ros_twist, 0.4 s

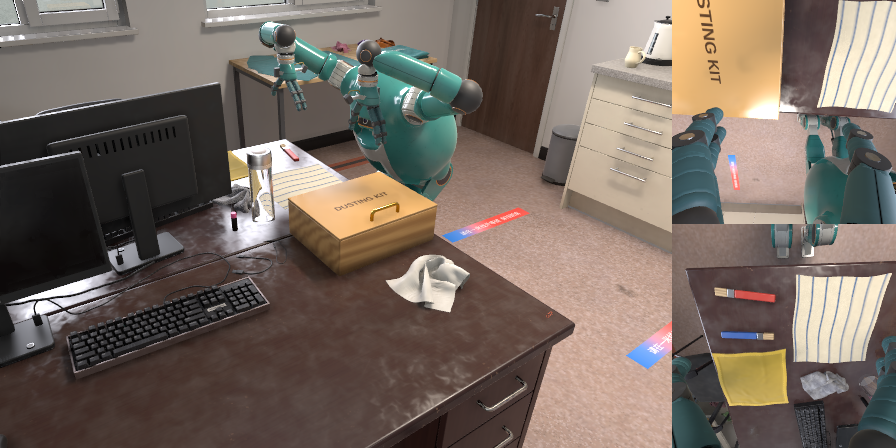R 427 -105 246, 0 0 -100, -1 100 0, 126, tips 0 -101 126, 12 101 129, -12 101 129. L 387 309 258, 0 0 -100, 0 -100 0, 126, tips 0 75 145, 12 -74 147, -12 -74 147. Base. Camera 1302 1485 810, -49 -71 -51, -83 56 1

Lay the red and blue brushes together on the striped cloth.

right_twist: {linear: {x: 0.001, y: -0.027, z: -0.040}, angular: {x: 0.00, y: 0.00, z: 0.35}}
right_gripper: {position: 0.126}
right_thumb: {thumb_x: 0.000, thumb_y: 0.009, thumb_z: 0.009}
right_index: {index_x: 0.000, index_y: -0.009, index_z: 0.007}
right_middle: {middle_x: 0.000, middle_y: -0.009, middle_z: 0.007}
left_twist: {linear: {x: 0.000, y: 0.000, z: 0.000}, angular: {x: 0.00, y: 0.00, z: 0.00}}
left_gripper: {position: 0.126}
left_thumb: {thumb_x: 0.000, thumb_y: 0.000, thumb_z: 0.000}
left_index: {index_x: 0.000, index_y: 0.000, index_z: 0.000}
left_middle: {middle_x: 0.000, middle_y: 0.000, middle_z: 0.000}
cmd_vel: {linear: {x: 0.000, y: 0.000}, angular: {z: 0.000}}
